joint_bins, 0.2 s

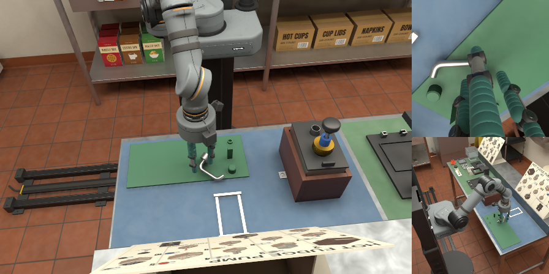R joints 64 -76 45 98 -11 43 2, 518 -59 827, 0 0 -100, -3 -100 0, 47. Torso joints 734. Base. Camera 1081 -63 1571, -66 3 -75, 8 100 -3

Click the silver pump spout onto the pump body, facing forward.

128 128 137 127 131 118 131 57 128 128 128 128
